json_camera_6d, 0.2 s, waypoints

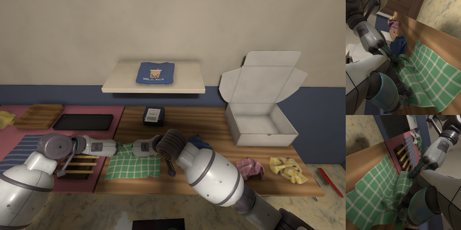R -120 157 735, -1 15 99, -100 1 -1, 0, tips 20 51 153, 30 65 156, 6 62 155. L -278 154 736, -1 14 99, -100 -1 -1, 0, tips 21 -45 154, 30 -62 155, 6 -61 154. Base. Head 0 43. Camera 1504, 0 -73 -68
{"right": {"position": [-0.120, 0.157, 0.735], "rotation": [0.007, 0.988, -0.155, -1.000, 0.006, -0.009], "gripper": 0.000, "thumb": [0.020, 0.051, 0.153], "index": [0.030, 0.065, 0.156], "middle": [0.006, 0.062, 0.155]}, "left": {"position": [-0.278, 0.154, 0.736], "rotation": [-0.006, 0.990, -0.140, -1.000, -0.007, -0.008], "gripper": 0.000, "thumb": [0.021, -0.045, 0.154], "index": [0.030, -0.062, 0.155], "middle": [0.006, -0.061, 0.154]}, "base": [0.000, 0.000, 0.000], "head": [-0.001, 0.752]}

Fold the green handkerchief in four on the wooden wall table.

{"right": {"position": [-0.120, 0.175, 0.730], "rotation": [0.006, 0.997, -0.077, -1.000, 0.006, 0.004], "gripper": 0.000, "thumb": [0.023, 0.064, 0.148], "index": [0.029, 0.052, 0.151], "middle": [0.007, 0.056, 0.152]}, "left": {"position": [-0.278, 0.174, 0.730], "rotation": [0.001, 0.998, -0.061, -1.000, 0.000, -0.015], "gripper": 0.000, "thumb": [0.023, -0.062, 0.149], "index": [0.029, -0.051, 0.151], "middle": [0.006, -0.057, 0.152]}, "base": [0.000, 0.000, 0.000], "head": [-0.003, 0.752]}
